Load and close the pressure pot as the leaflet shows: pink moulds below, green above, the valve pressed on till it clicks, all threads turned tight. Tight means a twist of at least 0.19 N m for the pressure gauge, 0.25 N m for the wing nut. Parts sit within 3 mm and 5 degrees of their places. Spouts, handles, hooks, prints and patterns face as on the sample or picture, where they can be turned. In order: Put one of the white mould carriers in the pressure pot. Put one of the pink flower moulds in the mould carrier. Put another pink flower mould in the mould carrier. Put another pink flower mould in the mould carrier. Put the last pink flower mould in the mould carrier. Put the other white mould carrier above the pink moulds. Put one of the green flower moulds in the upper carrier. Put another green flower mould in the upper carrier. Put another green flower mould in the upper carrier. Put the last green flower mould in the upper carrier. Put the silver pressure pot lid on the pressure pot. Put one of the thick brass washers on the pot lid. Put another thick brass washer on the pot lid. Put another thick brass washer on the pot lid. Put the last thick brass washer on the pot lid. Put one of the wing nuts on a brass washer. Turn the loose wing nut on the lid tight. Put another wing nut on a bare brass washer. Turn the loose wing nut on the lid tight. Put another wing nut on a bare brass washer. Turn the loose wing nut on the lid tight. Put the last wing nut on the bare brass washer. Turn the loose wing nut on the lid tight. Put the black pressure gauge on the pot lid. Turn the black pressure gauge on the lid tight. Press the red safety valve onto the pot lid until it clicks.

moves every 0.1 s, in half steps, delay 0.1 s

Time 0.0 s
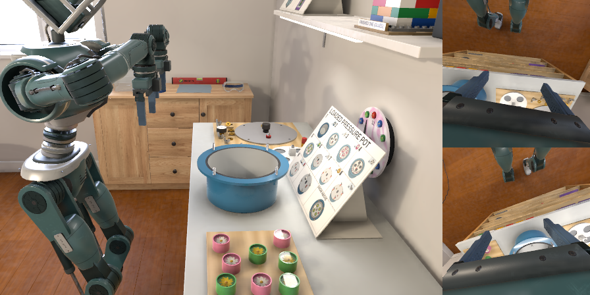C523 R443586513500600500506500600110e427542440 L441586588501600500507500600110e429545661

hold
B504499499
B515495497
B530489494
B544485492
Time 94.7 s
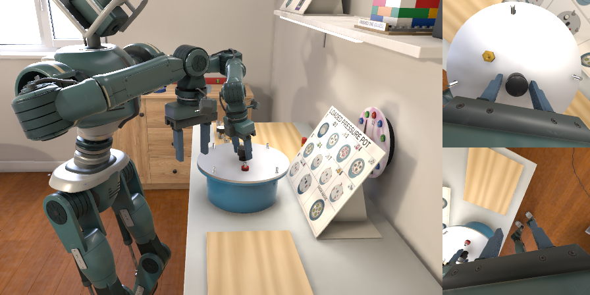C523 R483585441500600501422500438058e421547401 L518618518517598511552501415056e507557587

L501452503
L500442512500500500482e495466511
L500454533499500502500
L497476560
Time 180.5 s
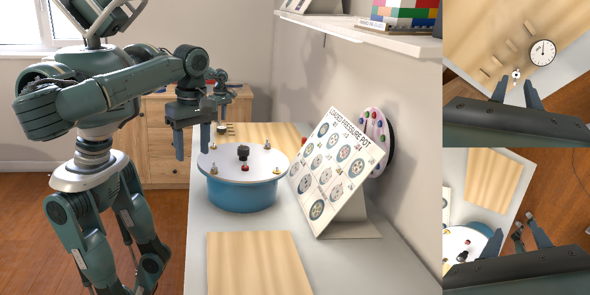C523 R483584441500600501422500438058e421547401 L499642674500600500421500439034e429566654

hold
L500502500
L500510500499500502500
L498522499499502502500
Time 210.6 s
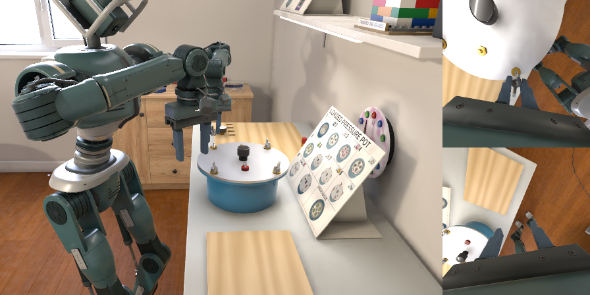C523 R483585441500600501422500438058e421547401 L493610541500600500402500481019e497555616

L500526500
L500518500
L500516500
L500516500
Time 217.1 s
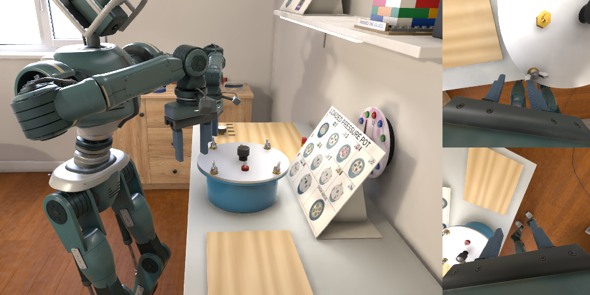C523 R483585441500600501422501438058e421547401 L492617552500600500469500405046e490558627

L539502480501476498500
L522500466501478498500
L501500462500478500500
L478500464498476499500
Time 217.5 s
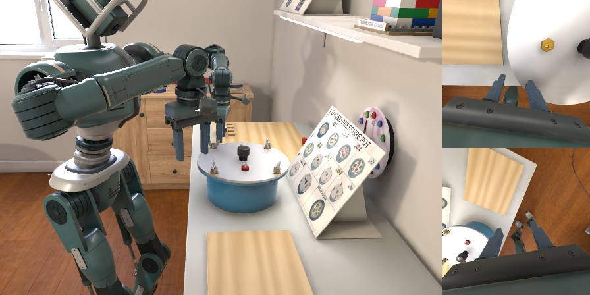C523 R483585441500600501422500438058e421547401 L499617549500600501485501401046e493558624

L461500472498476499500
L448500488500478500500
L447500504500480500500
L474502495500488500500
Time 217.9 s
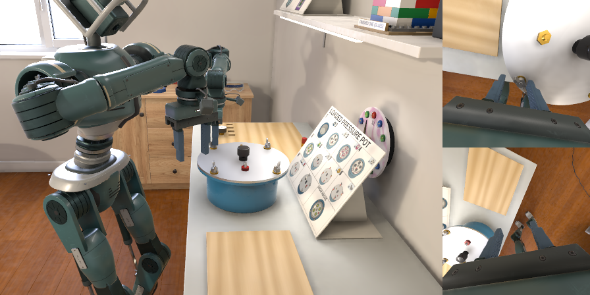C523 R483585441500600501422500438058e421547401 L493617544500600501503500400046e496558619

L507506481e512496482
L522514481
L520518491
L510512499
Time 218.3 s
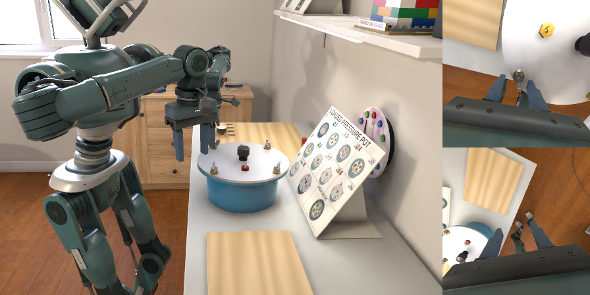C523 R483585441500600501422500438058e421547401 L492619542500600501508501400046e498558616

hold
hold
L500500500500500500460
L500500500500500500460
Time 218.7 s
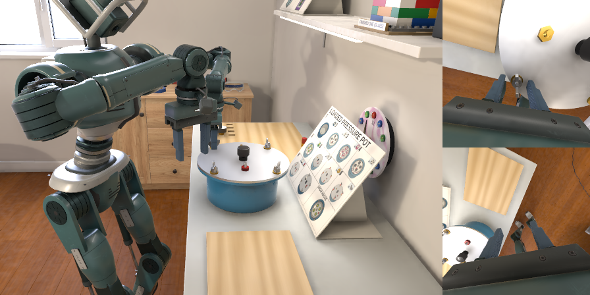C523 R483584441500600501422500438058e421547401 L493620542500600501508501400046e498559616

L500500500500500500460
L500500500500500500467
hold
hold
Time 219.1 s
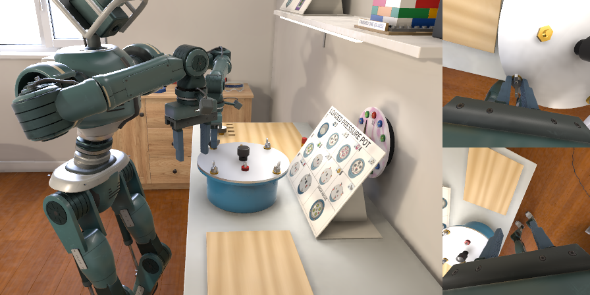C523 R483585441500600501422500438058e421547401 L493620541500600500508500400019e498559616

hold
hold
L501500503500540500500
L501500503499582502500
L499500502502600501500
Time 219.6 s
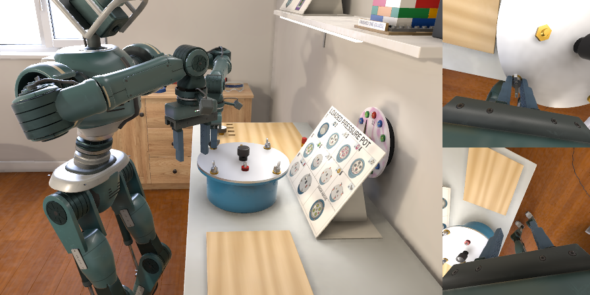C523 R483585441500600501422500438058e421547401 L493620541500600500498500400018e498559616

L499500502500602500500e500494500
L499500502500604500500
L500500504500602500500
L500500504502602501500
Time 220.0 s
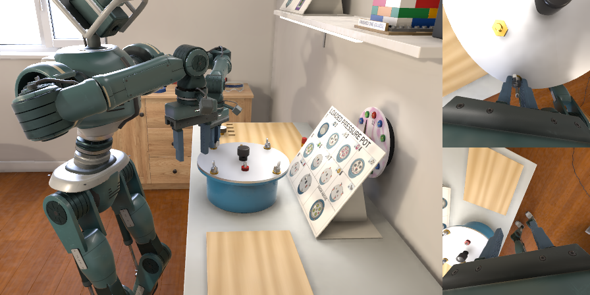C523 R483585441500600501422500438058e421547401 L493620541500600500431500427018e498559616

L500500504502602501500
L501500503502602501500e501494498
L501500503500602500500
L501500503499602502500
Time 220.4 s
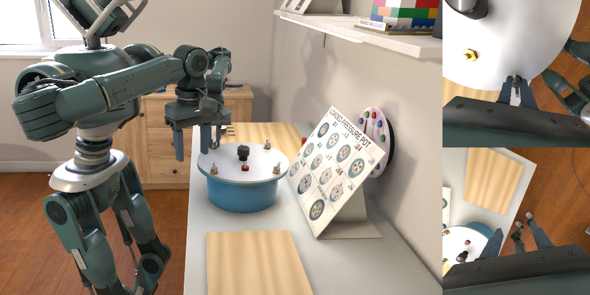C523 R483585441500600501422500438058e421547401 L493620541500600500400500492018e498559616

L501500503502596501500
L501500503502562501500
L501500503500526500500
hold
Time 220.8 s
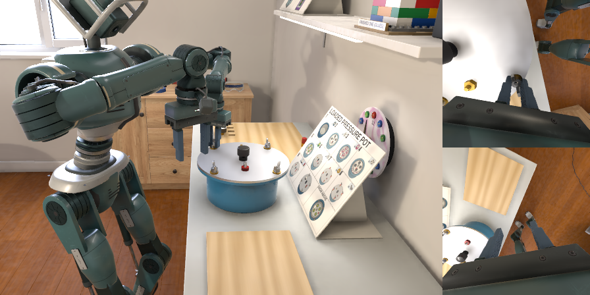C523 R483584441500600501422500438058e421548401 L493620541500600500414500551019e498559616

hold
L499500502500504500516
hold
L500500500
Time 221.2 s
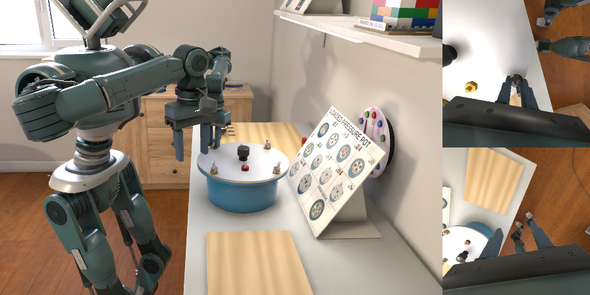C523 R483585441500600501422500438058e421548401 L493620542501600500415500553024e498559616

hold
hold
hold
L500488500
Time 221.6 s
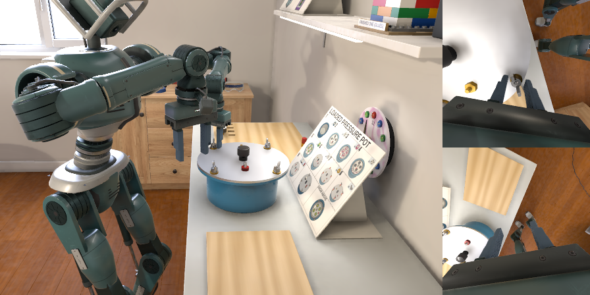C523 R483585441500600501422500438058e421548401 L493620542500600500416500554035e498559616

L502474501e498482499
L502458508
L502450523500500500528
L504464550
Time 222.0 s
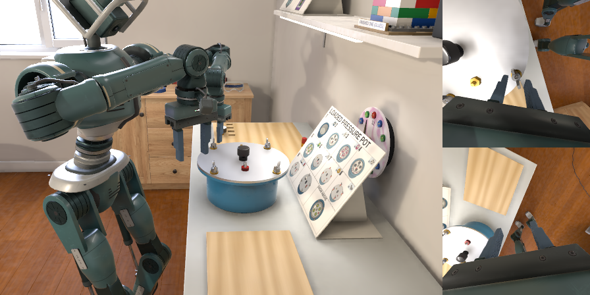C523 R483585441500600501422500438058e421547401 L494614543501600500416500554035e497556617

L507486578
L509508596
L508522603499502502500
L507530607
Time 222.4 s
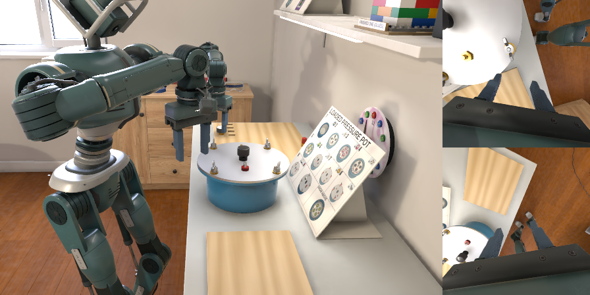C523 R483585441500600501422500438058e421547401 L495613562500600500416500554063e481558636

L507530607
L508530605
L509532604
L508532605
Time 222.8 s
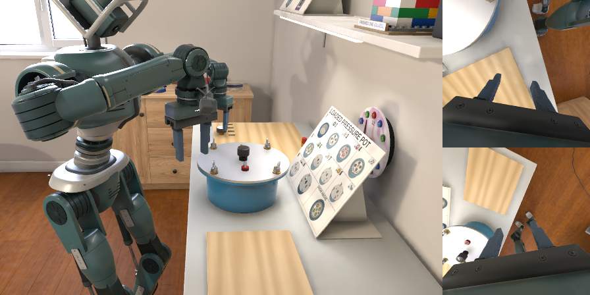C523 R483585441500600501422501438058e421547401 L496619582500600499416500555063e464561647

L508530605e406508527
L508530605502502501500e416510520
L510530606
L508530605501502498500
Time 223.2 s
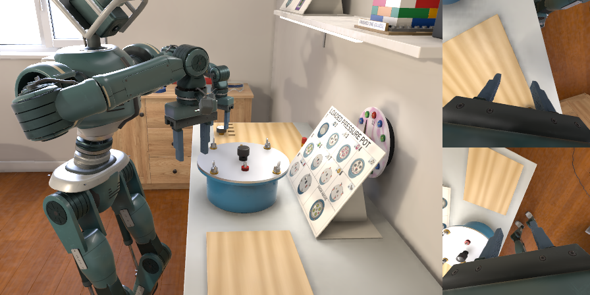C523 R483584441500600501422501438058e421547401 L498625604499600500417500555063e444563654

L508532605
L508530605e456500502
L508530605e469506499
L508530605500502500500e478502500
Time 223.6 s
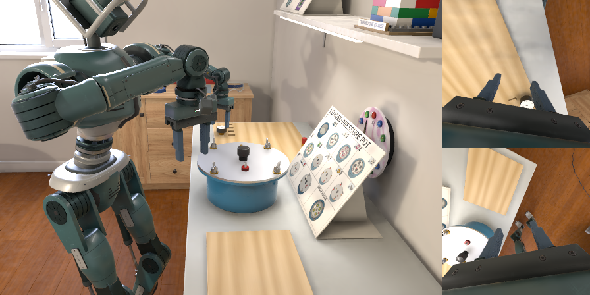C523 R483585441500600501422500438058e421547401 L499632630500600500417500555063e430563655

L509530604e488500500
L508528598e496506500
L508522584
L505518563
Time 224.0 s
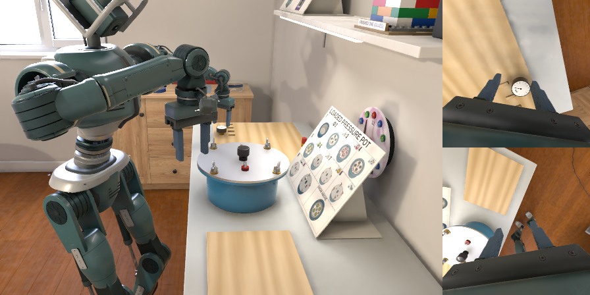C523 R483584441500600501422501438058e421547401 L501638648500600499417500556063e429564655

L504510538
L501504517
hold
hold
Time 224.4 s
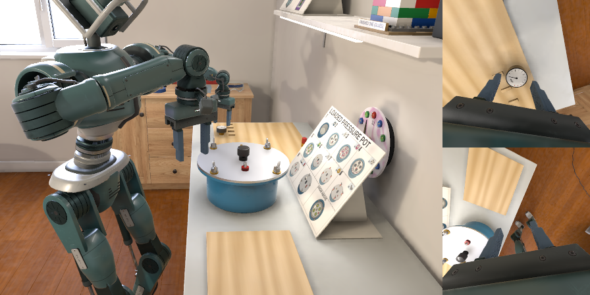C523 R483585441500600501422500438058e421547401 L501640655500600499417500556063e429564655

hold
L502508501502502501500
L502518501503504499500
L502530501
L500534500
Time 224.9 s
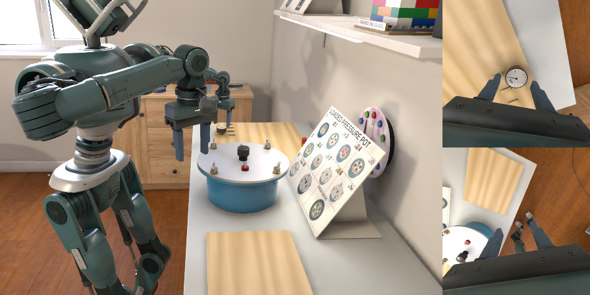C523 R483585441500600501422500438058e421547401 L501642655500600501418499557063e430563655

L500530500
L500522500
hold
hold
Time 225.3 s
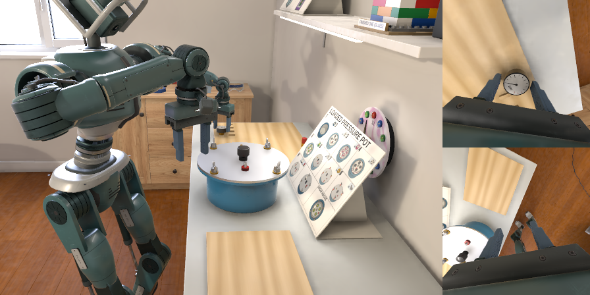C523 R483585441500600501422500438058e421547401 L501648656500600501418500558063e432563655

L500500500
L500500500500500500481
hold
hold
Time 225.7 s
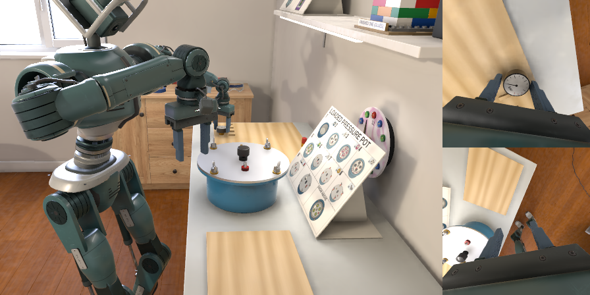C523 R483585441500600501422500438058e421547401 L501648656500600501418500558055e432563655

hold
hold
hold
L500500500500500500493
L500500500500500500504
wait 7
L501488498e493504500
L502472494e486506500
